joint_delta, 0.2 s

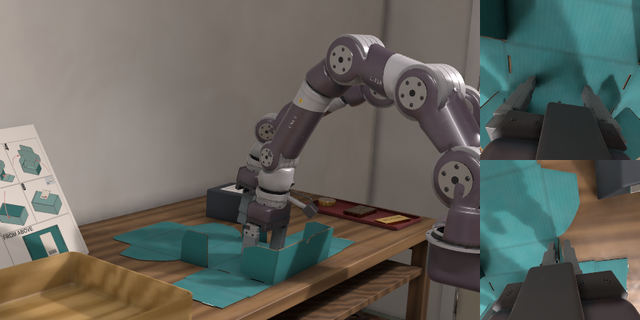R joints -16 62 3 57 -4 45 19, 636 -41 51, 22 0 -98, -1 -100 -1, 17. L joints -12 37 25 85 -3 26 13, 507 96 16, 12 0 -99, -3 -100 0, 94. Torso joints 633. Base. Camera -269 1376 503, 54 -82 -18, -83 -56 5

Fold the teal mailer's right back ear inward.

R500504498495500505499496 L499509504496497489504501
